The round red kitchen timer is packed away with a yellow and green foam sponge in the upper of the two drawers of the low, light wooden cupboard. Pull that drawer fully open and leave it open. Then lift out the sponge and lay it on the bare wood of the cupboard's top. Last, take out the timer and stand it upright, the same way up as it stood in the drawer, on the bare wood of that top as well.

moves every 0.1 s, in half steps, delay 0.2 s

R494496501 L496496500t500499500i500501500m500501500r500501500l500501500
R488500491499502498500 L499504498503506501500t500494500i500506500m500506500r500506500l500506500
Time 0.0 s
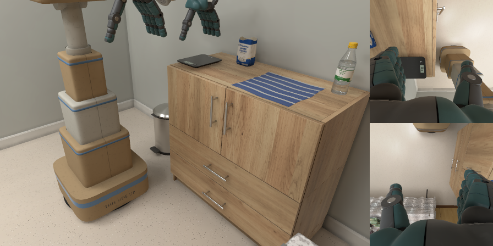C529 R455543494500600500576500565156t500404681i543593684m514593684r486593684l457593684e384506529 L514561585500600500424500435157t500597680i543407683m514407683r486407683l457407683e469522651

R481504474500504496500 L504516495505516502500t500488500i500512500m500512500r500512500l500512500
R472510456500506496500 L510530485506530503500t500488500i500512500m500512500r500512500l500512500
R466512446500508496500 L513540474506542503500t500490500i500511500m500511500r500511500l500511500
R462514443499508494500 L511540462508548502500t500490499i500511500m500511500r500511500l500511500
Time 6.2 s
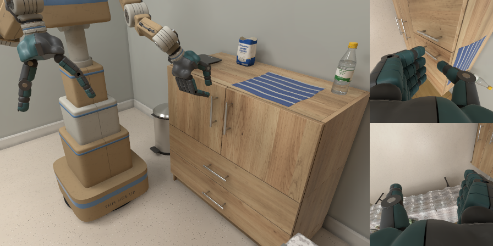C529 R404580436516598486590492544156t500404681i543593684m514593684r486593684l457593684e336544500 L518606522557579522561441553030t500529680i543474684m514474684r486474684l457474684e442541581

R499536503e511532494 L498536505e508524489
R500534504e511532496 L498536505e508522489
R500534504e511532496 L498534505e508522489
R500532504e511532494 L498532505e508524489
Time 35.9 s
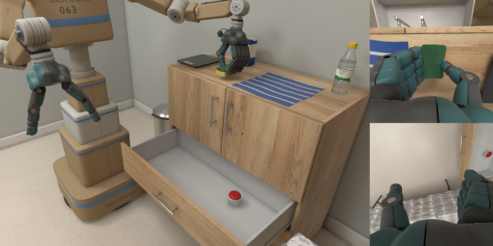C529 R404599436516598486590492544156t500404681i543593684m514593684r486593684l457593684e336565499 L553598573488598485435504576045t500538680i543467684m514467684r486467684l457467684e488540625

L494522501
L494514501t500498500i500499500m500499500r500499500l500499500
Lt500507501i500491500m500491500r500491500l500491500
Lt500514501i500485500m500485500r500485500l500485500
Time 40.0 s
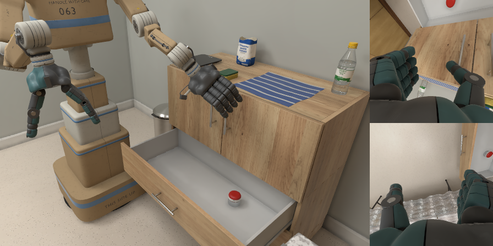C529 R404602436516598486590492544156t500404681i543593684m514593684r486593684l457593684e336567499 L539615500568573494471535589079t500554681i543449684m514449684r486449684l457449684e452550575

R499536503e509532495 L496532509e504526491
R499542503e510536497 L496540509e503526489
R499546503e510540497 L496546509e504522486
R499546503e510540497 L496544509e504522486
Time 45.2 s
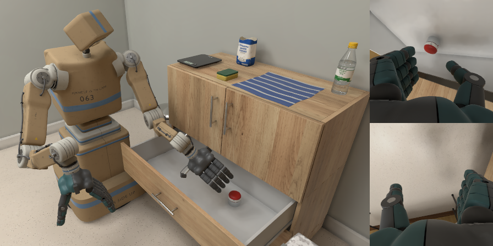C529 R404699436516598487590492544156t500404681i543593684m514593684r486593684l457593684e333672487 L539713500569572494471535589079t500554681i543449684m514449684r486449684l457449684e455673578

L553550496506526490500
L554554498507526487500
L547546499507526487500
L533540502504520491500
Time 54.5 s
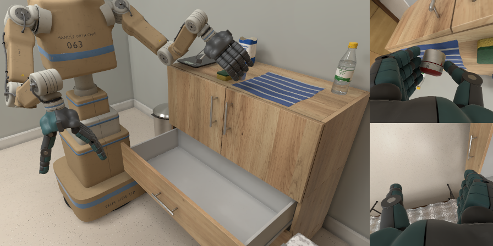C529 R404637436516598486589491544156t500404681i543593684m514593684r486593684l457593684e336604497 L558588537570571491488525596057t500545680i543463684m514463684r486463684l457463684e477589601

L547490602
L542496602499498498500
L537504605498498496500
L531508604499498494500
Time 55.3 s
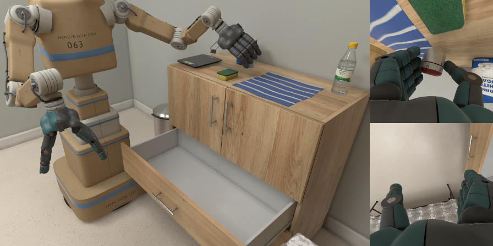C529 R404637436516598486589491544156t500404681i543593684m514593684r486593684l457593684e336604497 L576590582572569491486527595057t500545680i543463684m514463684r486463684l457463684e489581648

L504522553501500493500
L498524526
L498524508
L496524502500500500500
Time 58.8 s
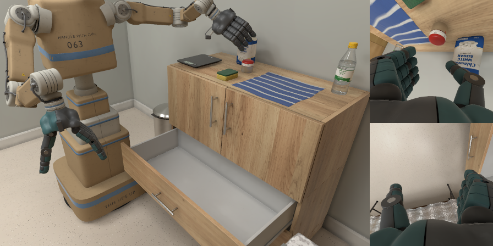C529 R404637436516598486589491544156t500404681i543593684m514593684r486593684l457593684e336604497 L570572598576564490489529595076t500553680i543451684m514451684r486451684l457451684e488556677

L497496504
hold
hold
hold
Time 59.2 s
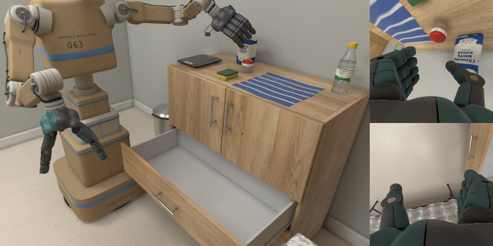C529 R404637436516598486589491544156t500404681i543593684m514593684r486593684l457593684e336604496 L569570598576564490488529595076t500553680i543451684m514451684r486451684l457451684e488555677

hold
hold
hold
hold
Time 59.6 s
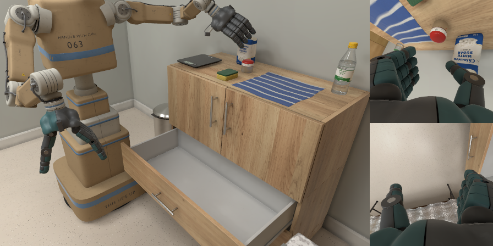C529 R404637436516598486589491544156t500404681i543593684m514593684r486593684l457593684e336604497 L569570598576564490488529595076t500553680i543451684m514451684r486451684l457451684e488554677

hold
hold
hold
hold
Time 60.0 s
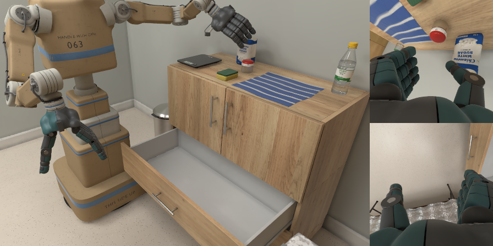C529 R404637436516598486589491544156t500404681i543593684m514593684r486593684l457593684e336604497 L569570598576564490488529595076t500553680i543451684m514451684r486451684l457451684e488554677

done
